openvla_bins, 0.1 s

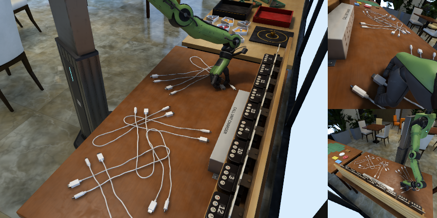R 281 -107 1256, 20 87 45, -83 39 -39, 15, tips 17 26 106, 17 68 108, 6 44 74, -10 40 66. Base. Camera 1536, 1 -76 -65

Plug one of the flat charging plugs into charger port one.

128 128 128 128 128 128 40 128 128 128 128 128 128 128 128 128 128 128 128 128 128 128
